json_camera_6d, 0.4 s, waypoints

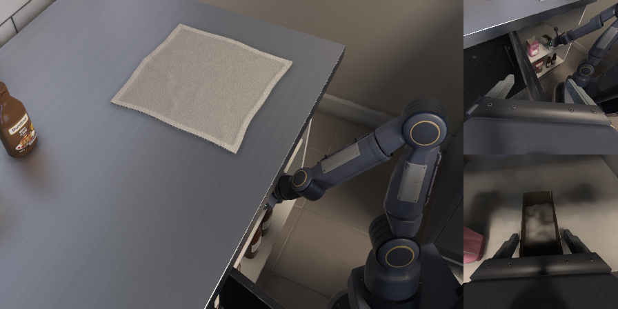R 36 101 1457, -69 12 71, 45 -70 56, 94. L 229 342 824, -35 -24 90, 92 -28 29, 110. Camera 1732, 1 -62 -78
{"right": {"position": [0.036, 0.101, 1.457], "rotation": [-0.566, -0.704, -0.428, 0.447, -0.699, 0.558], "gripper": 0.094}, "left": {"position": [0.229, 0.342, 0.824], "rotation": [-0.183, -0.931, -0.316, 0.918, -0.277, 0.285], "gripper": 0.110}}

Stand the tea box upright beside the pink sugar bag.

{"right": {"position": [0.085, 0.107, 1.424], "rotation": [-0.566, -0.704, -0.429, 0.447, -0.699, 0.558], "gripper": 0.094}, "left": {"position": [0.229, 0.342, 0.824], "rotation": [-0.182, -0.931, -0.316, 0.918, -0.276, 0.286], "gripper": 0.110}}
